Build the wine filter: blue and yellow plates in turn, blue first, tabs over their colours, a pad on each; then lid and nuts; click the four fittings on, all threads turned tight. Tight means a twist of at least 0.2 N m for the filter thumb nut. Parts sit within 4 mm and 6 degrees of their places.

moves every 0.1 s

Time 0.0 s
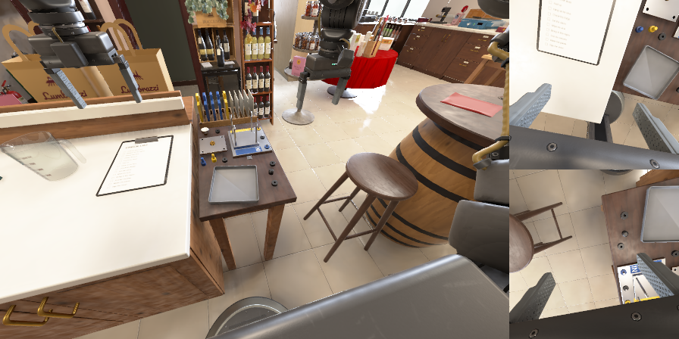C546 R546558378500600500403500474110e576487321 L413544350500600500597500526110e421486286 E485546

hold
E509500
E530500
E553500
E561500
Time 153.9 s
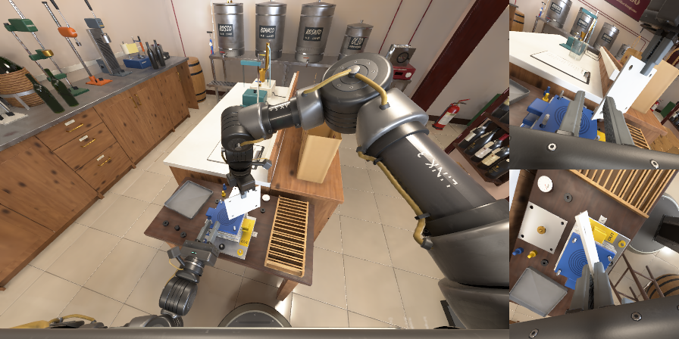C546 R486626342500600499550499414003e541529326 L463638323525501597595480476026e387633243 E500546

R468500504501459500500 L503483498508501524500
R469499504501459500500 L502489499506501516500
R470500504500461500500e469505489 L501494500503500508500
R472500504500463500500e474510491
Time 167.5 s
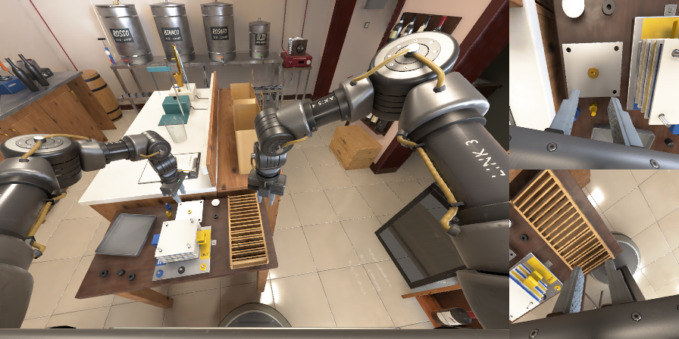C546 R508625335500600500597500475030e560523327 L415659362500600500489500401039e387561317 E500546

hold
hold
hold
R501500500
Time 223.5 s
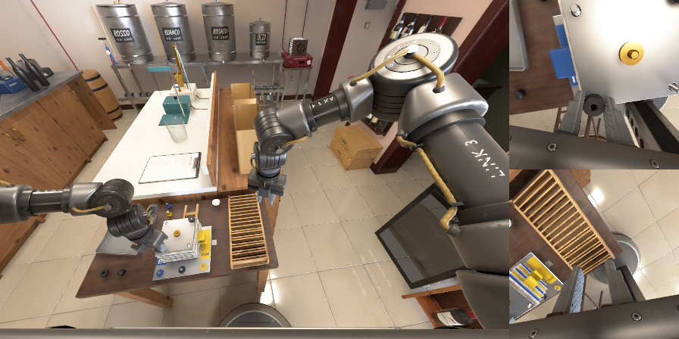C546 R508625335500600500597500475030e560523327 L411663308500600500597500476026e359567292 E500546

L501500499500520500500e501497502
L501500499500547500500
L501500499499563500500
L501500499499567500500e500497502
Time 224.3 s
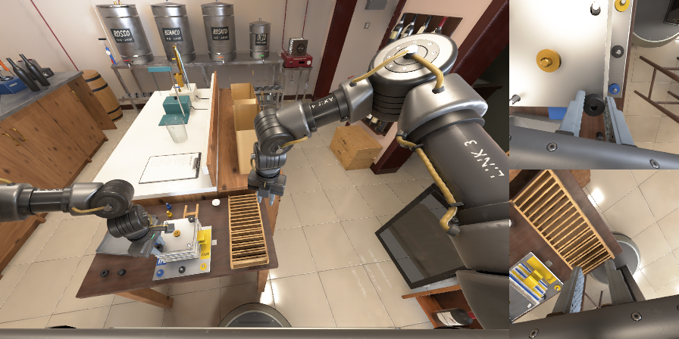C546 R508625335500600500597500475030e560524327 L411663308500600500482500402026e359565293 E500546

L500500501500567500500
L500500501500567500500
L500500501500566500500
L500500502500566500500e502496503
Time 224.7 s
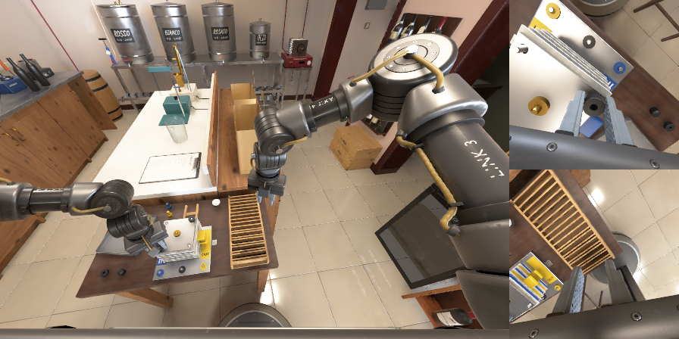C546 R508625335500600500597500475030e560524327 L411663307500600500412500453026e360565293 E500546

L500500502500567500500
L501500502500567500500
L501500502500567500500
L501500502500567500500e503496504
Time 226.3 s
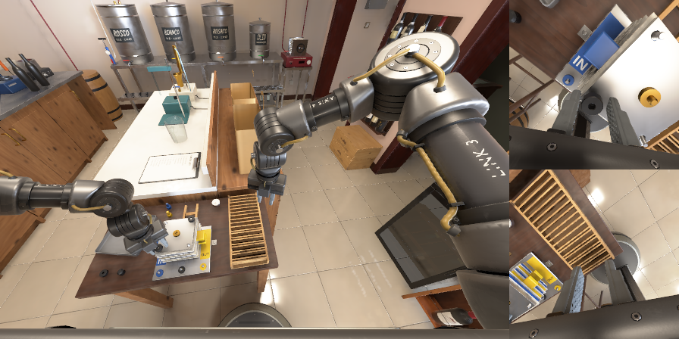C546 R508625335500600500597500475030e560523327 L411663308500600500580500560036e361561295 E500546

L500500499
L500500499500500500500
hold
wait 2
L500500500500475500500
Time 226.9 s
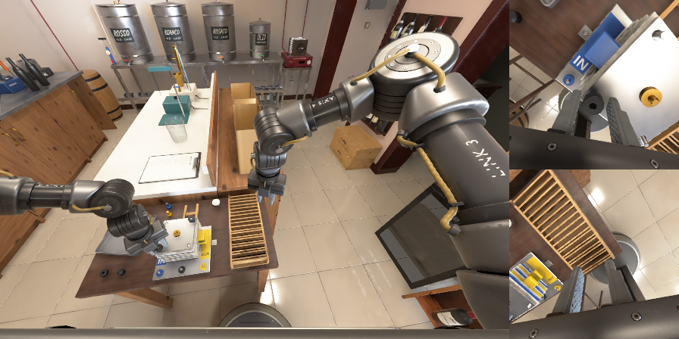C546 R508625335500600500597500475030e560523327 L411663308500600500580500560036e361561295 E500546

L500500500500450500500
L500500500500435500500e499501499
L500499500500434500500
L500500500500433500500
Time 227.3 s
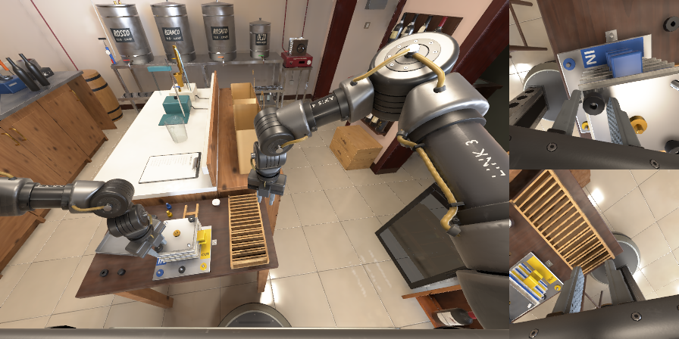C546 R508625335500600500597500475030e560523327 L411663308500600500517500599036e361561295 E500546

L501500500500433500500
L500500500500433500500e500501499
L500499500500433500500
L500500500500434501500
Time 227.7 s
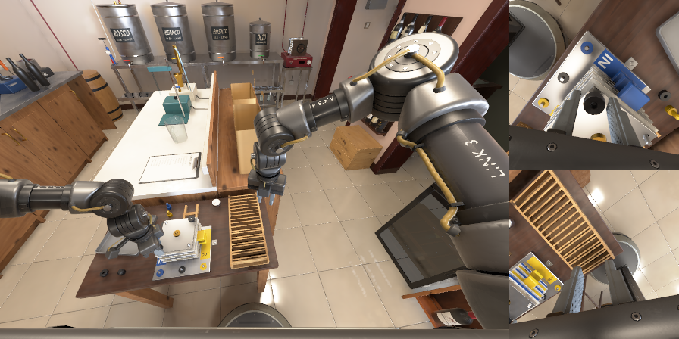C546 R508625335500600500597500475030e560523327 L411663308500600500434500575036e360563294 E500546

L501500500500433501500
L500500500500433501500e499501500
L500500500501433500500
L500500499500433500500
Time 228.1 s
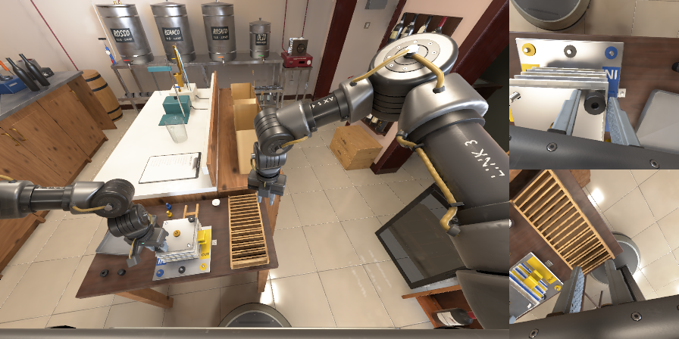C546 R508625335500600500597500475030e560523327 L411663308500600500400500493036e360564293 E500546

L500500499500434500500e500502499
L500500500500433500500
L500500501500433500500
L501500500500434500500
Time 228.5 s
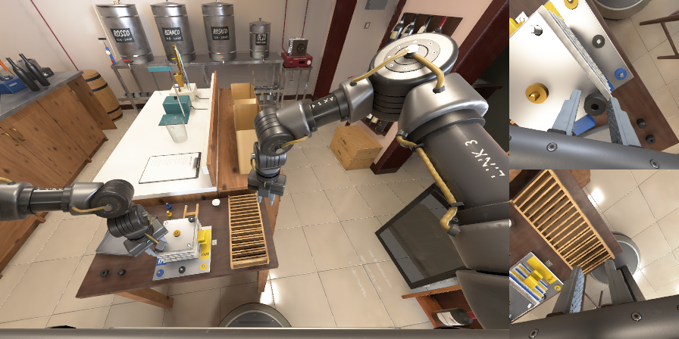C546 R508625335500600500597500475030e560523327 L411663308500600500443500418036e360565293 E500546

L500500500500434500500e502500501
L500499500500433500500
L500499500500433500500
L500500499500433500500
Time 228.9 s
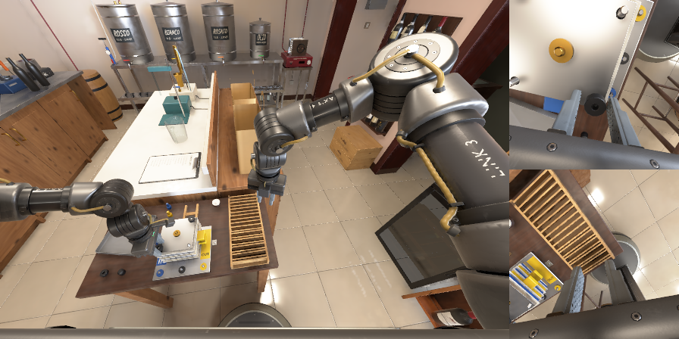C546 R508625335500600500597500475030e560523327 L411663308500600500528500404036e359565292 E500546

L501500500500433500500
L500500500500434500500e501501500
L500500500500438500464
L500500500500457500500
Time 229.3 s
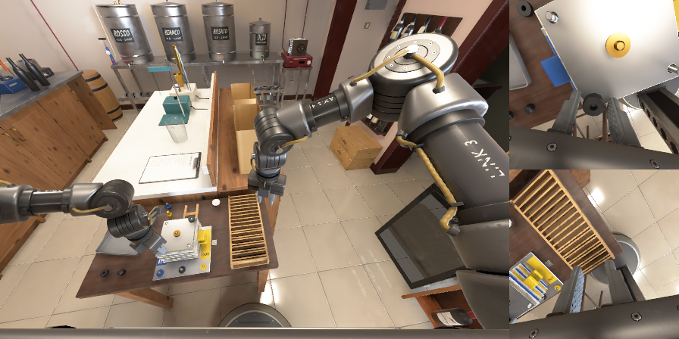C546 R508625335500600500597500474030e560523327 L411663308500600500592500461036e359566292 E500546

L500500500500483500500
L500500499500519500500
L501500499500548500500e502497503
L501500499499563500500
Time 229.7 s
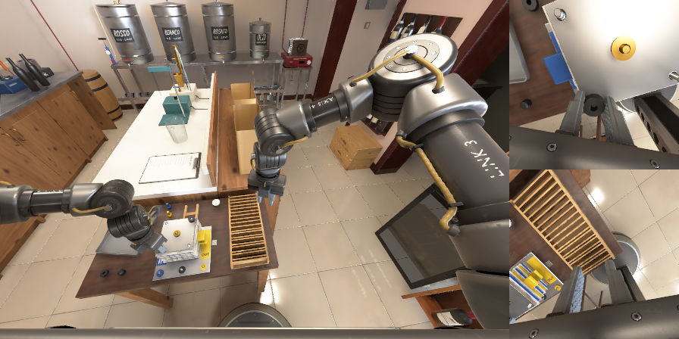C546 R508625335500600500597500475030e560523327 L411663308500600500587500450025e359566292 E500546

L500500499499566500500
L500500500500566500500
L500500500500567500500e502497502
L500500500500567500500
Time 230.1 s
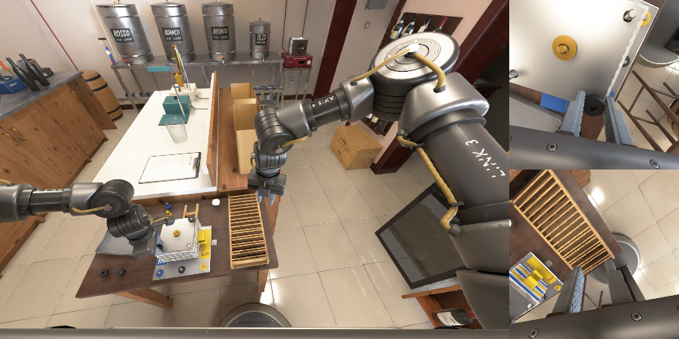C546 R508625335500600500597500475030e560523327 L411663308500600500515500401025e359565292 E500546

L500500500500567500500
L500500501500567500500
L500500501500566500500e501497502
L500500501500566500500
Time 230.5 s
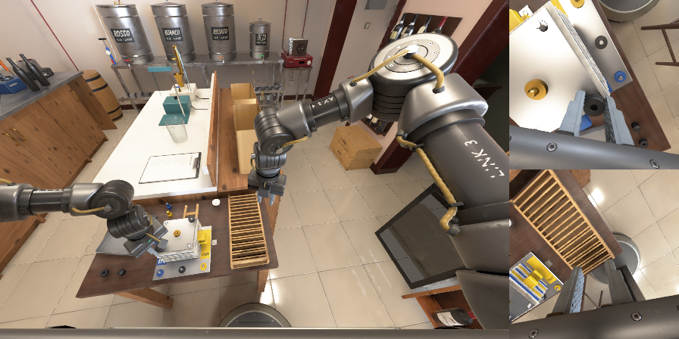C546 R508625335500600500597500475030e560523327 L411663307500600500432500426025e360565293 E500546

L500500501500567500500
L500500502500568500500e502498502
L501500502500567500500
L501500502500567500500
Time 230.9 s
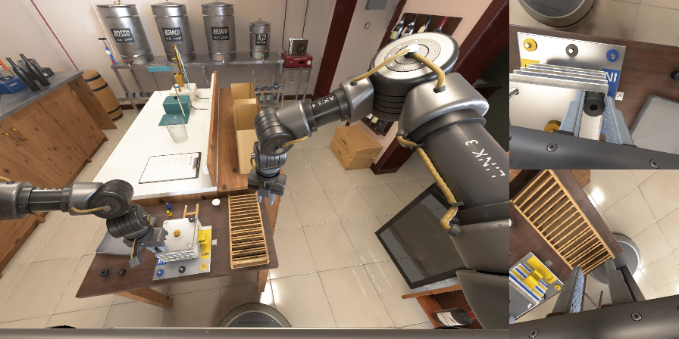C546 R508625335500600500597500475030e560523327 L411663307500600500400500508025e360564293 E500546

L501500502500567500500e503496504
L502500502500567500500
L502500502500567500500
L502500502500566500500
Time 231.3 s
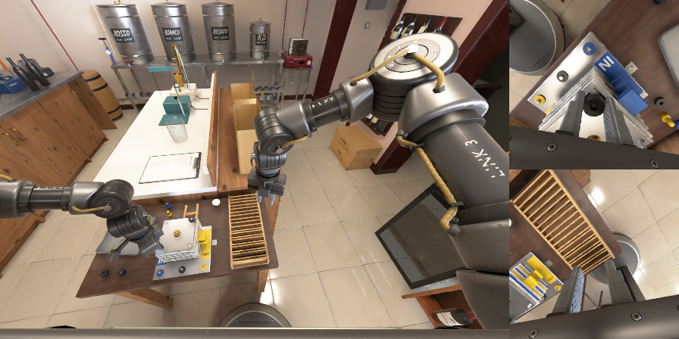C546 R508625335500600500597500475030e560523327 L411663307500600500444500583025e360563294 E500546

L502500501500567500500e502498503
L503500501500567500500
L503500501500567500500
L503500501500566500500e502496504
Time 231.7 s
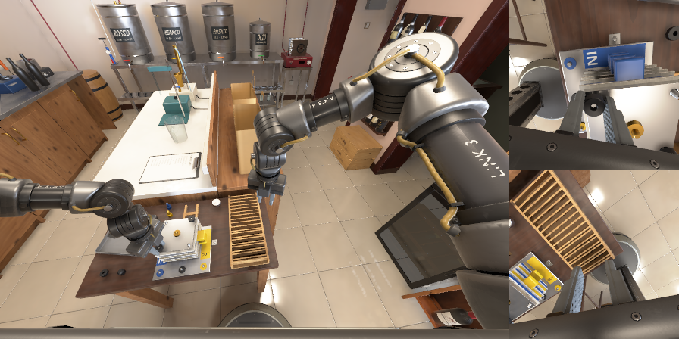C546 R508625335500600500597500475030e561523327 L411663308499600500530500595025e361562294 E500546

L503500500500563499511
L503500500500543500500
L502500500500516500500
L501500500500480500500
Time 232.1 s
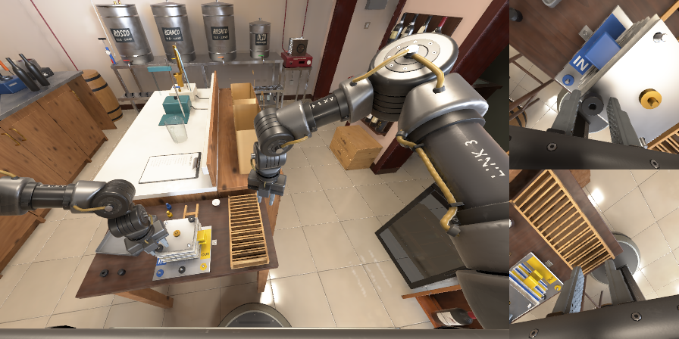C546 R508625335500600500597500475030e560523327 L411663308499600500578500562036e361561295 E500546

L500500499500453499500
L500500499500438499500e499501498
L500500499500433500500
L500499500500433500500
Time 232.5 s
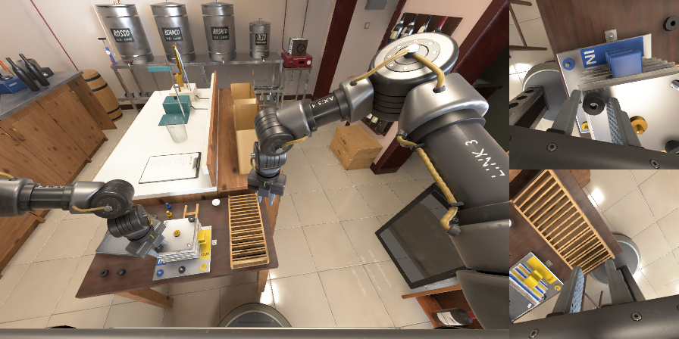C546 R508625335500600500597500475030e560523327 L411663308500600500517500599036e361562295 E500546

L501499500500433500500
L500500500500433500500e500501499
L500500500500433500500
L500500500500434500500
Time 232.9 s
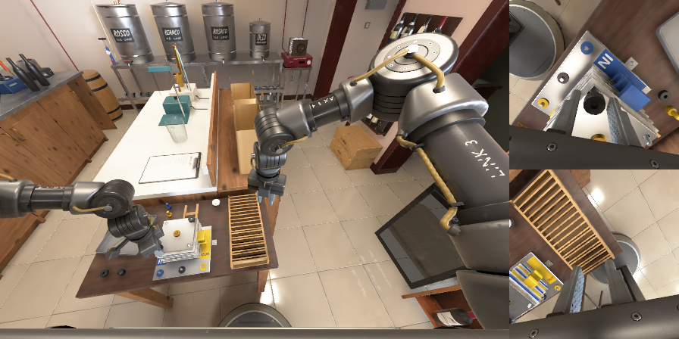C546 R508625335500600500597500474030e560523327 L411663308500600500433500575036e360563294 E500546

L500500500500433500500
L500500500500433500500e500500500
L500500500500433500500
L501500500500433500500
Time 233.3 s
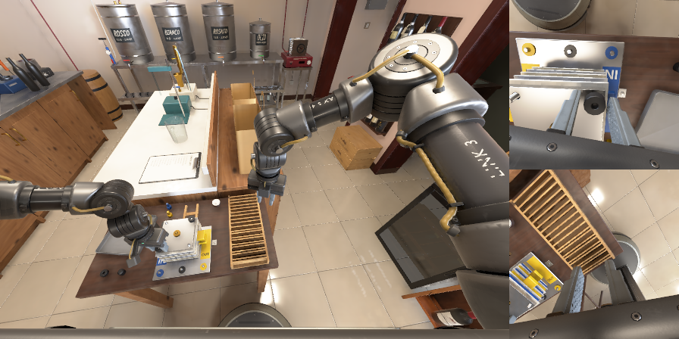C546 R508625335500600500597500475030e560523327 L411663308500600500400500493036e360563293 E500546

L500500499500434501500
L500500500500434501500
L500499500500433500500e501501500
L500500500500433500500
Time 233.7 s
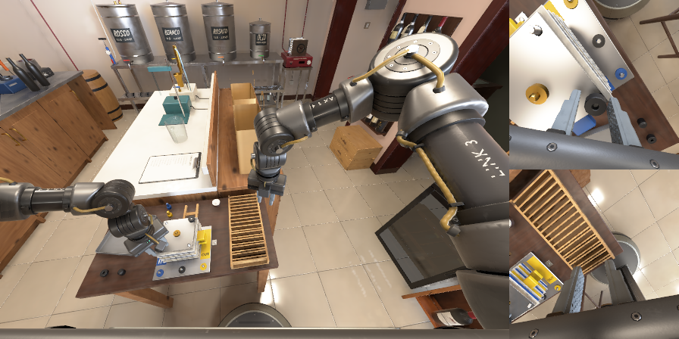C546 R508625335500600500597500475030e560523327 L411663308500600500443500418036e360565293 E500546

L500500500500433500500
L500500500500434500500
L500500500500434500500e500502499
L501500500500434500500
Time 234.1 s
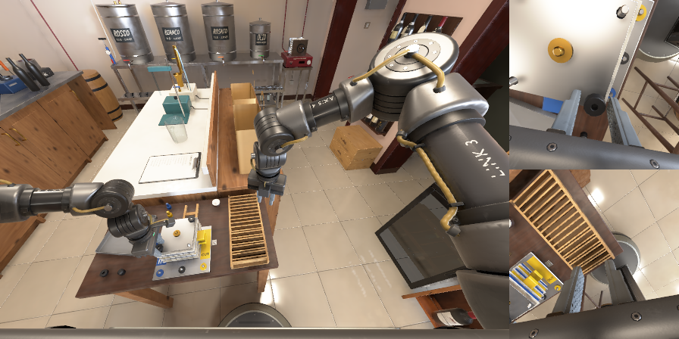C546 R508625335500600500597500475030e560523327 L411663308500600500529500404036e359566292 E500546

L501500500500434500500
L500500500500433500500e499500499
L500499499500437500464
L500499500500457500500
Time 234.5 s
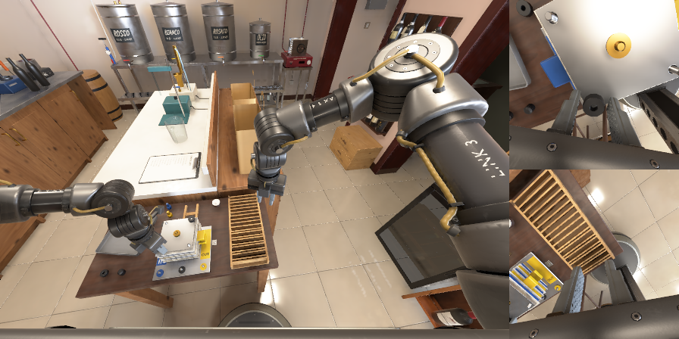C546 R508625335500600500597500474030e560523327 L411663308500600500592500461032e359566292 E500546

L500500499500479500500
L501500499
hold
hold
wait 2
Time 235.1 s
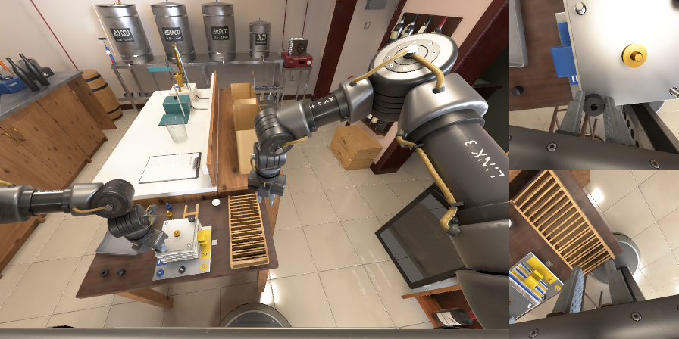C546 R508625335500600500597500475030e560523327 L411663308500600500598500479025e359567292 E500546

L501500499500525500500
L501500499500550500500
L501500499500566500500e501497502
L501500500500568500500
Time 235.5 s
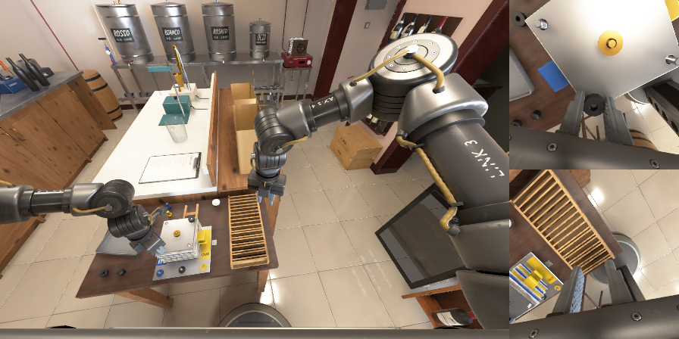C546 R508625335500600500597500475030e560523327 L411663308500600500574500433025e359567292 E500546

L500500500500567500500
L500500500500567500500e501496502
L500500500500567500500
L500500500500567500500
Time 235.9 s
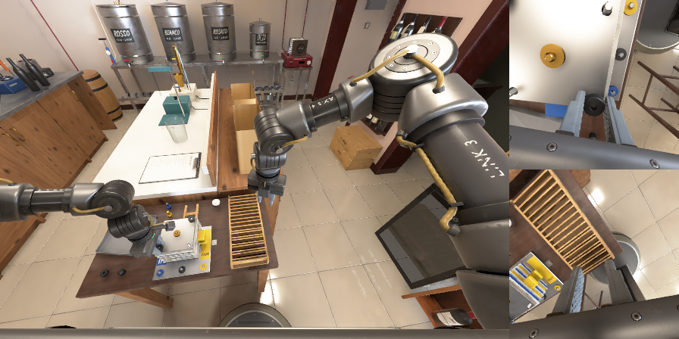C546 R508625335500600500597500475030e560523327 L411663308500600500493500400025e360565293 E500546

L500500501500567500500
L500500501500566500500
L500500501500566500500e502496503
L500500501500567500500
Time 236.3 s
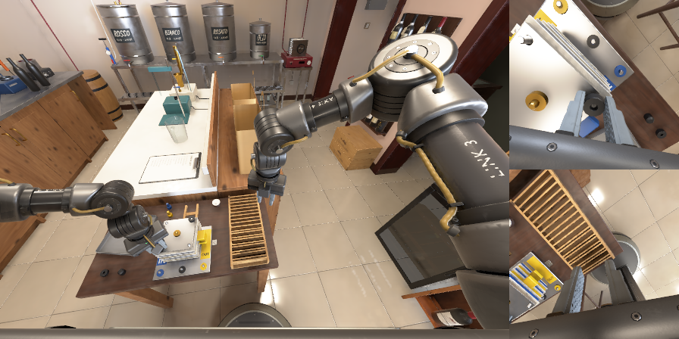C546 R508625335500600500597500475030e560523327 L411663307500600500418500443025e360565293 E500546

L500500502500567500500
L501500502500567500500
L501500502500566500500e503497504
L501500502500567500500
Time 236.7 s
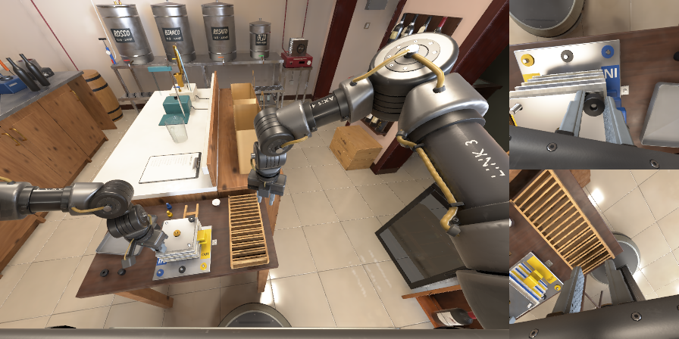C546 R508625335500600500597500475030e560523327 L411663307500600500405500530025e360564294 E500546

L501500502500567500500
L502500502500567500500
L502500502501566500500e503498503
L502500501501567500500
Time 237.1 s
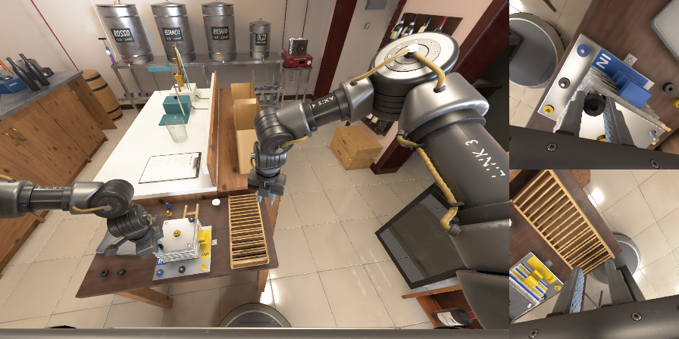C546 R508625335500600500597500475030e561523327 L411663307500600499464500593025e360563294 E500546

L502500501500567500500
L503500501500567500500e502496504
L503500501500566499500
L503500500500562499511
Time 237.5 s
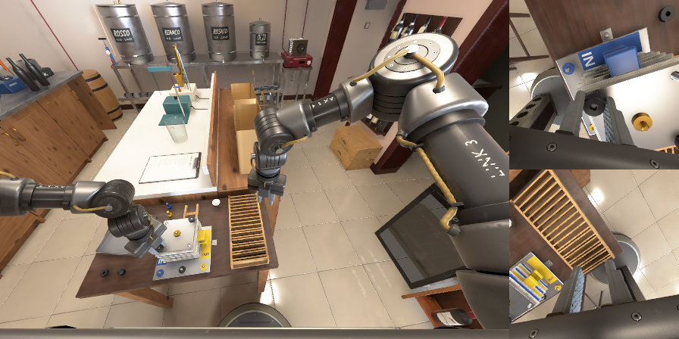C546 R508625335500600500597500475030e560523327 L411664308499600500550501586025e361562295 E500546

L502500500500543499500
L502500500500517499500
L502500500500481500500
L501500499500452500500e500501500
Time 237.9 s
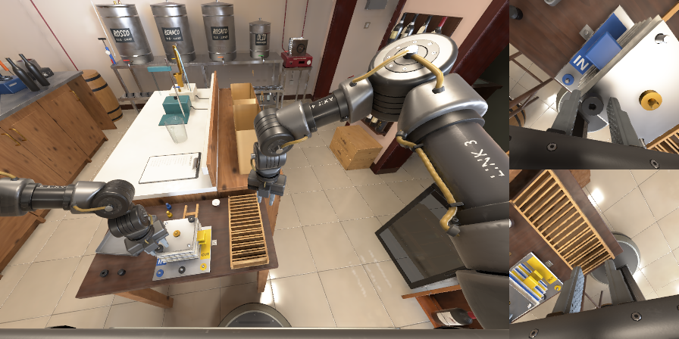C546 R508625335500600500597500475030e560523327 L411664308500600500573500569036e361562295 E500546

L500500499500437500500
L499500500500433500500
L500500500500433500500e499500499
L500500500500433500500
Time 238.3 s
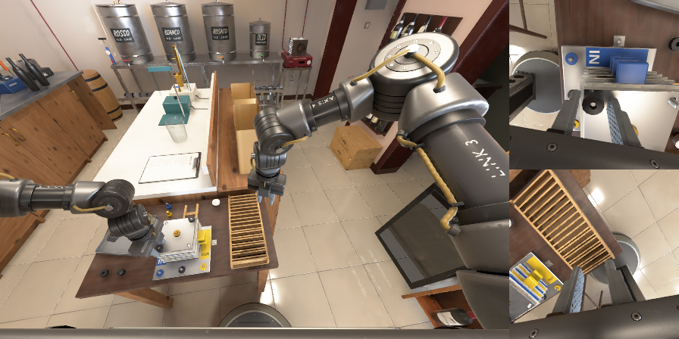C546 R508625335500600500597500475030e560523327 L411663308500600499494501600036e361562294 E500546

L501500500501434500500
L500500499500434501500
L500500500500433500500
L500499500500433500500e500502499
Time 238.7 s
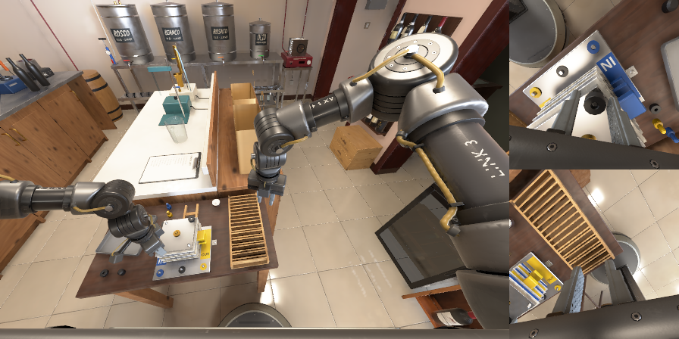C546 R508625335500600500597500475030e560523327 L411663308500600500419500558036e360564294 E500546

L500500500500433500500
L500500500500433500500
L500500500500433500500e500501499
L500500500500433501500
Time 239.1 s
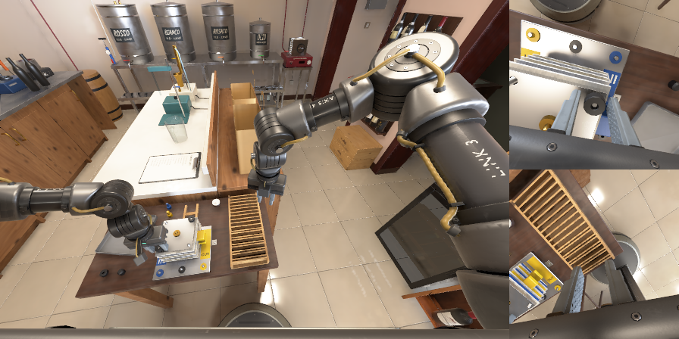C546 R508625335500600500597500475030e560523327 L411663307500600500404500472036e360565293 E500546

L501499500500433501500
L501500500500433500500
L500500500500434500500e500502499
L500500500500434500500
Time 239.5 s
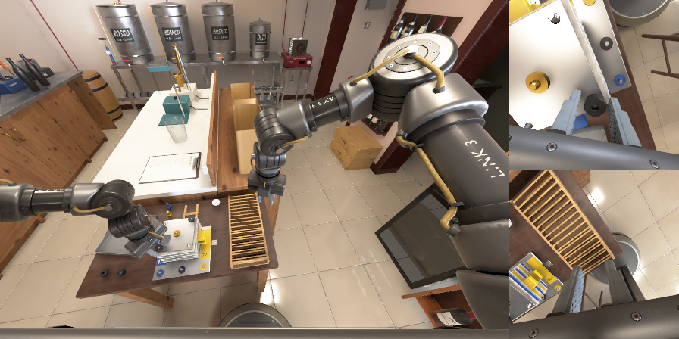C546 R508625335500600500597500475030e560523327 L411664308500600500463500407036e360566292 E500546

L500499500500434500500
L500500499500433500500e500501499
L500500500500433500500
L501500500500433500500
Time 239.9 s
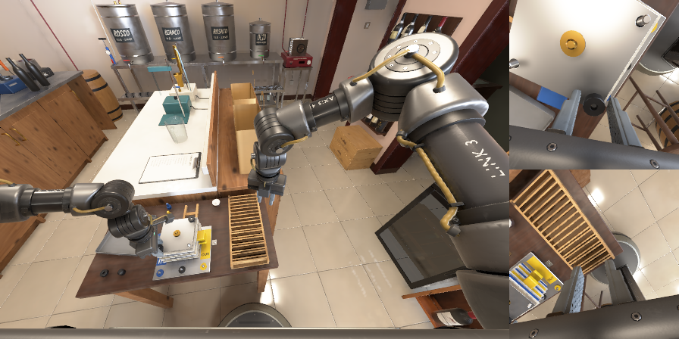C546 R508625335500600500597500475030e560523327 L411663308500600500549500413036e359566292 E500546

L500500500500433500500
L500500499500438500464e501501500
L500500500500457500500
L500499500500484500500
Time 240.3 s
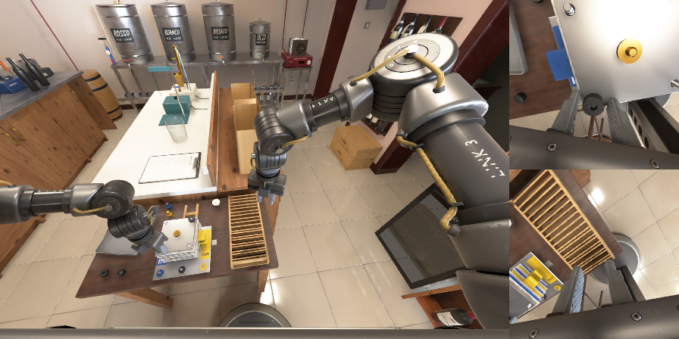C546 R508625335500600500597500475030e560523327 L411663308500600500597500474031e359567292 E500546

L500500500500519500500
L501500500500547500500
L501500500500563500500
L501500500500567500500e501495503
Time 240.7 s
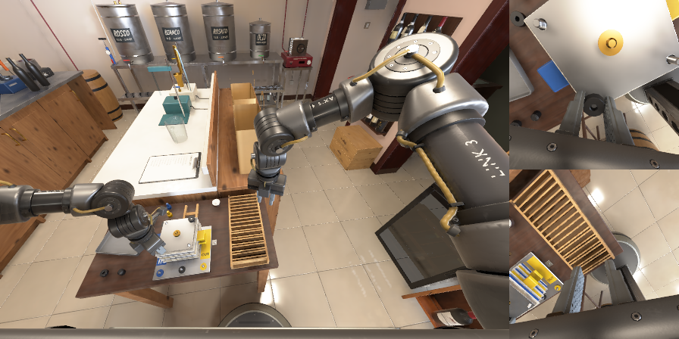C546 R508625335500600500597500475030e560523327 L411663308500600500574500433026e359567292 E500546

L500500500500567500500
L500500500500567500500
L500500500500567500500
L500500500500567500500
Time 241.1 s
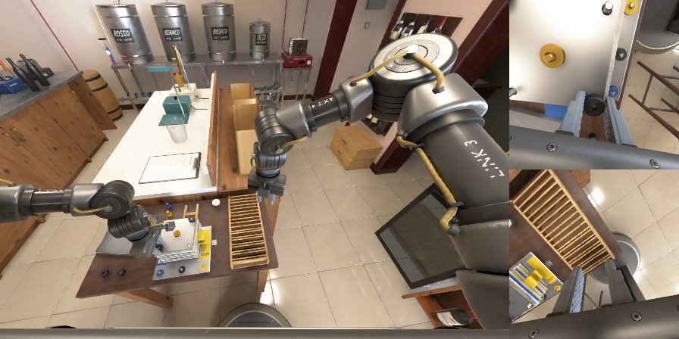C546 R508625335500600500597500475030e560523327 L411664308500600500504500400026e359566292 E500546

L500500501500567500500e501495503
L500500501500567500500
L500500501500567500500
L500500501500567500500
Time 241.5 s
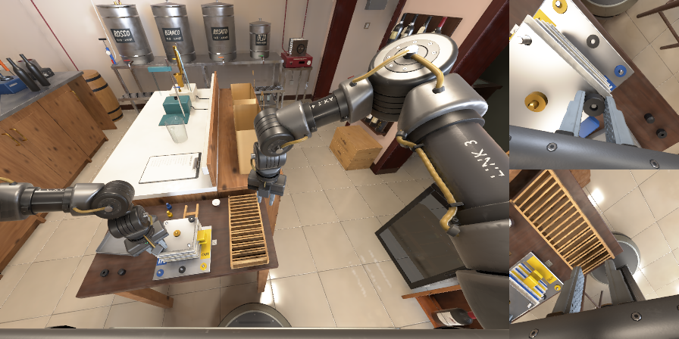C546 R508625335500600500597500475030e560524327 L411664308500600500417500444026e360565293 E500546

L501500501500566500500
L501500502500567500500e502495504
L501500502500568500500
L501500502500567500500
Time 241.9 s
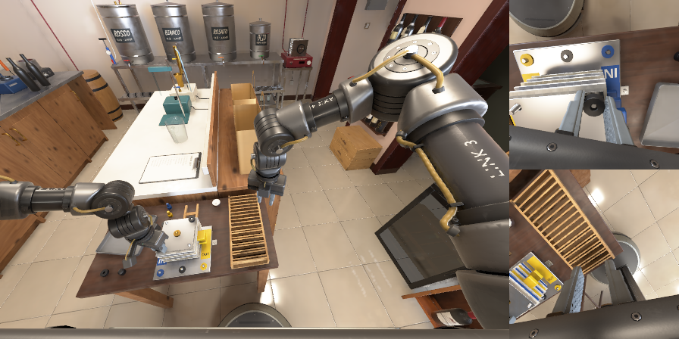C546 R508625335500600500597500475030e560524327 L411664308500600500404500530026e360564294 E500546

L501500502500567500500
L502500501500567500500
L502500501500567500500e502496504
L502500501500567500500
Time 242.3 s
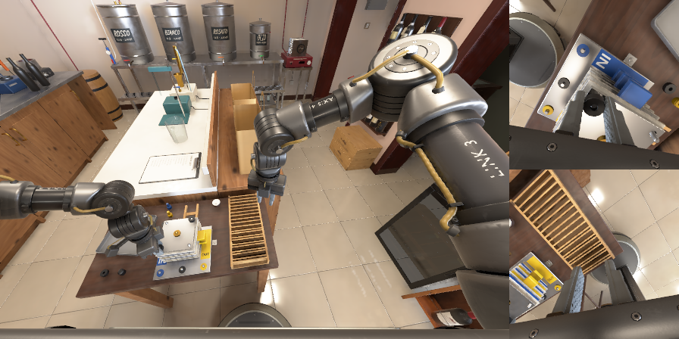C546 R508625335500600500597500475030e560524327 L411664307500600500464500593026e361563294 E500546

L502500501500567500500
L502500501500566500500
L502500500500558499500e502496502
L501500501500547499500
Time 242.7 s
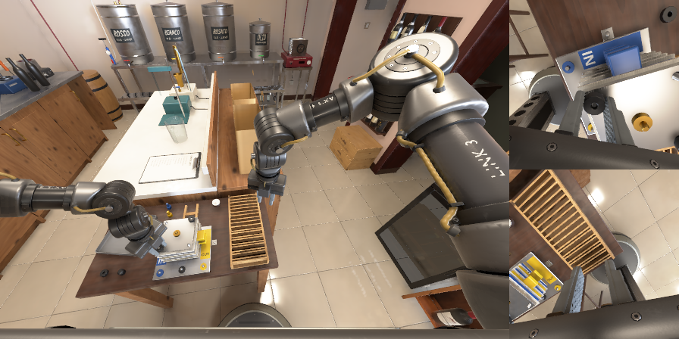C546 R508625335500600500597500475030e560523327 L411664307500600500546500589026e361562295 E500546

L500500501500532500500
L500500501500519500500
L501500501500512500500
L501500501500510500500
